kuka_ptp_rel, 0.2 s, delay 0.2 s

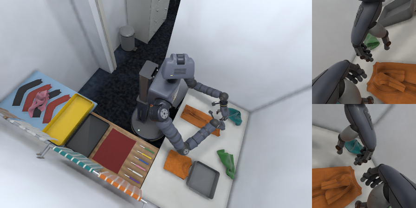R joints 54 21 -67 94 34 -64 29, 583 11 925, 12 -2 -99, 81 59 8, 46, tips 13 16 124, 23 77 126, 4 76 126, -13 76 122, -28 79 109. L joints 28 13 -17 97 34 -80 -22, 588 116 925, 11 0 -99, -72 69 -9, 45, tips 14 -16 124, 21 -77 126, 4 -76 125, -12 -76 122, -28 -78 110. Torso joints 749. Base. Camera 73 -525 2085, -5 39 -92, 91 40 12

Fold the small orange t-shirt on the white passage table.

R: PTP_REL {A1 0.35, A2 -2.11, A3 0.57, A4 -6.86, A5 2.48, A6 2.37, A7 -2.08}
R: GRIP(44.4)
L: PTP_REL {A1 2.90, A2 -0.38, A3 -1.67, A4 -7.09, A5 1.11, A6 2.89, A7 1.41}
L: GRIP(44.4)
SET_torso({t1 -1.2})
